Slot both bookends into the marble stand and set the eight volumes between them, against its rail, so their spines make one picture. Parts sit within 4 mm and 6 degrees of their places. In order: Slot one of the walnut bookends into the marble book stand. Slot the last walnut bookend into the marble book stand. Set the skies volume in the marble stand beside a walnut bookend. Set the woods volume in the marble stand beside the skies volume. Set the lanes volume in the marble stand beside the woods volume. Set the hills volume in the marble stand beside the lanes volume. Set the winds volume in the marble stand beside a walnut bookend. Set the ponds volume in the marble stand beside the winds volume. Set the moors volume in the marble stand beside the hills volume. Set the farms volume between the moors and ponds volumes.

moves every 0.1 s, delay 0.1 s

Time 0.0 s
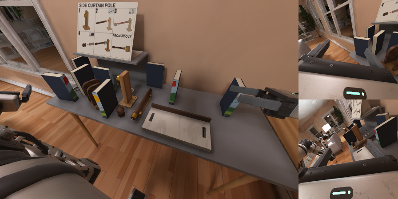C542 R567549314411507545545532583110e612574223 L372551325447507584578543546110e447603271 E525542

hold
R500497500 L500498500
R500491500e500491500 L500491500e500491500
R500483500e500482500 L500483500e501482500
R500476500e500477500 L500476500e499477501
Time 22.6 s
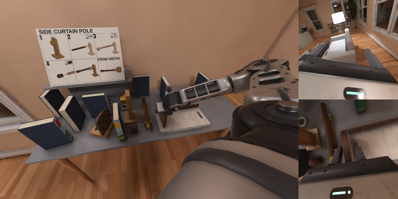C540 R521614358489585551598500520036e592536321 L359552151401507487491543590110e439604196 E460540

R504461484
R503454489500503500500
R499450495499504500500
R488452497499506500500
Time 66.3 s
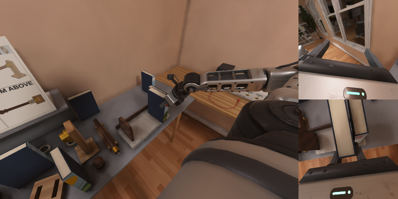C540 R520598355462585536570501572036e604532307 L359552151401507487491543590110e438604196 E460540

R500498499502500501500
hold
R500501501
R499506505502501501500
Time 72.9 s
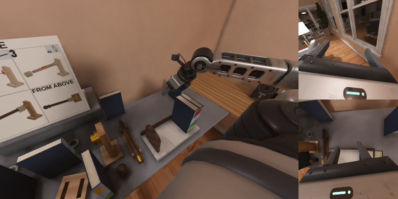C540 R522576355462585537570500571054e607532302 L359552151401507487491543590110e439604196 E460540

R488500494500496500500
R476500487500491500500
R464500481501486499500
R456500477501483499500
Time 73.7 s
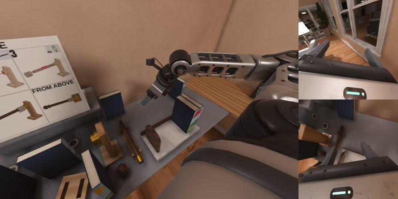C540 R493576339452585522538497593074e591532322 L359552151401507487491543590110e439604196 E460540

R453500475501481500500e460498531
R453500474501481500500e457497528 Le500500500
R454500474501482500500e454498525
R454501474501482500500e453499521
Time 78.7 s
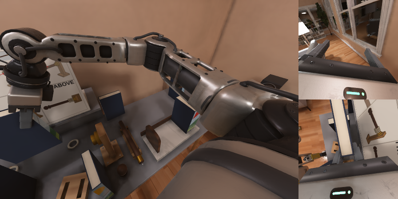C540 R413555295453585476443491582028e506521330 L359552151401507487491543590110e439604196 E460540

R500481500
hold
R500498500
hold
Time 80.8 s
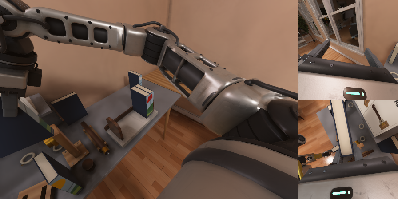C540 R413548295452584476444491582028e506519330 L359552151401507487491543590110e439604196 E460540

R513499508499505501500
R526498517499511501500
R538498526499515500500
R545498530498518500500
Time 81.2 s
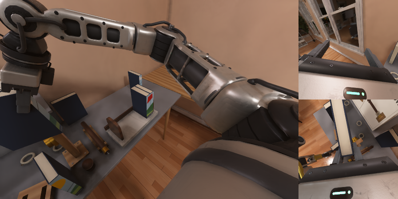C540 R425548303449584484458492590028e516518334 L359552151401507487491543590110e439604196 E460540

R547501532498519500500
R548504532498520500500
R547508531498520500500
R546512530498520500500
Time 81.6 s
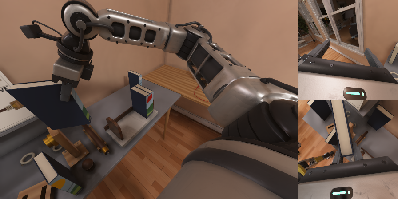C540 R442550315446584496483494598028e538520339 L359552151401507487491543590110e439604196 E460540

R546517530498519500500e550507498
R545521530498519500500
R544522530498520501500
R544525529499520500500
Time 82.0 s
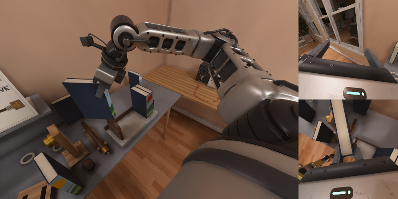C540 R461559328447585509512497599028e560524338 L359552151401507487491543590110e439604196 E460540

R543526528499519501500
R542528527498519501500
R542529527498520501500
R541530527499520500500
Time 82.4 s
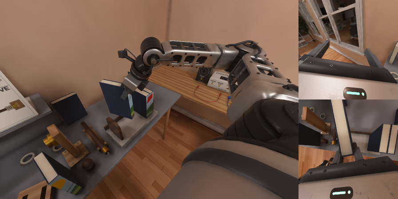C540 R479571340452585522541499591028e578530331 L359552151401507487491543590110e439604196 E460540

R538531525499518501500
R534532524499515501500
R526533520500511500500
R517532516500507500500
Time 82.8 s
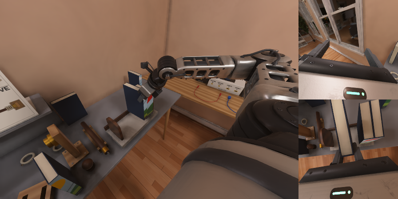C540 R493586350458585531560500580028e588533324 L359552151401507487491543590110e439604196 E460540

R510530512
R506525510
R503514506
R501503502
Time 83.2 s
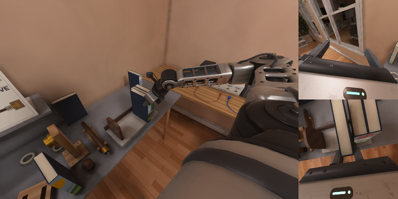C540 R496597355459585532562501578028e588535324 L359552151401507487491543590110e439604196 E460540

R500498499501500501500
hold
hold
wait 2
R500498500502500501500
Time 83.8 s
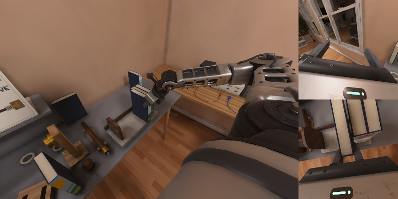C540 R497597355459585532562501578028e589535324 L359552151401507487491543590110e439604196 E460540

R499497500
hold
hold
hold
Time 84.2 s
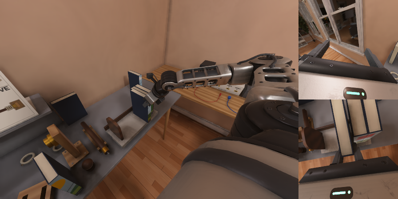C540 R496597355458585533562500578028e589535324 L359552151401507487491543590110e439604196 E460540

R499505503
R499510506
R500511505500501500500
R501506503501500500500
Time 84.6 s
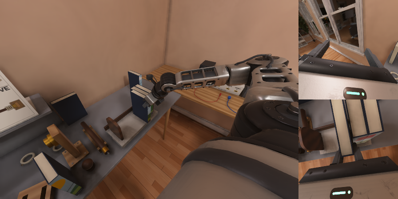C540 R496600357459585533563500578028e587536325 L359552151401507487491543590110e439604196 E460540

R501504501501500500500
R500502501
hold
hold
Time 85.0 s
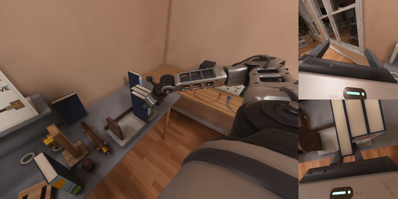C540 R496602357459585533563500578028e587536325 L359552151401507487491543590110e439604196 E460540

R500501500500500500512
hold
hold
hold
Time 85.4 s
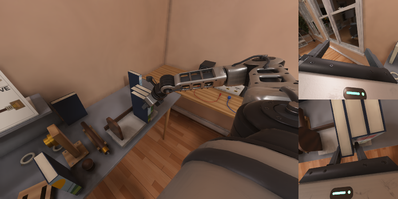C540 R496602357459585533562500578040e587536325 L359552151401507487491543590110e439604197 E460540

R502500499
R508501494
R515503488
R517506485
R515508487
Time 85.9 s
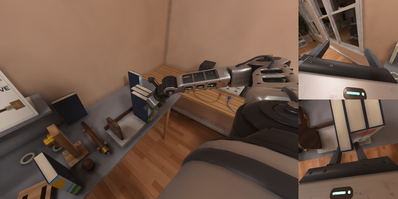C540 R500603354459585533563500578040e591535322 L359552151401507487491543590110e439604197 E460540

R508507493
hold
R500500500
R500500500500500500473
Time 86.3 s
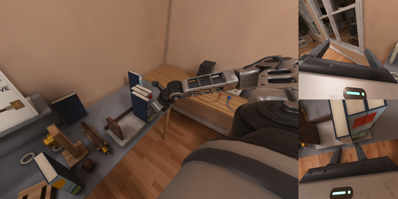C540 R503605351459585533562500578040e593535320 L359552151401507487491543590110e439604197 E460540

hold
hold
hold
R500500501
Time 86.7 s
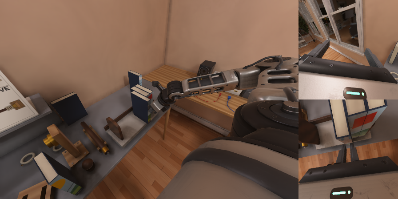C540 R503605351459585533562500578013e593535320 L359552151401507487491543590110e439604197 E460540

R496500504
R491500508
R488500510
R487499510
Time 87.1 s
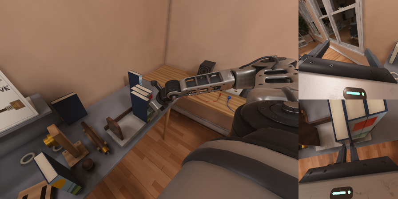C540 R500605354459585533563500578013e590536323 L359552151401507487491543590110e439604197 E460540

R488499509
R490499508e490498509
R492500507e491497507
R494500506e493499505
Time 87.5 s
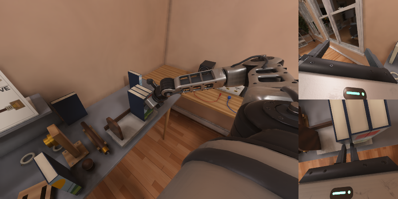C540 R496605357459585533563500578013e586536326 L359552151401507487491543590110e439604197 E460540

R497501503e497501502
R498499502
hold
hold
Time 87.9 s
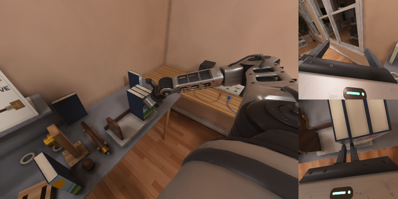C540 R495605358459585533562500578013e585536327 L359552151401507487491543590110e439604197 E460540

R505493496500500501540
R510485492500500501540
R509472492500500500529
R504461496
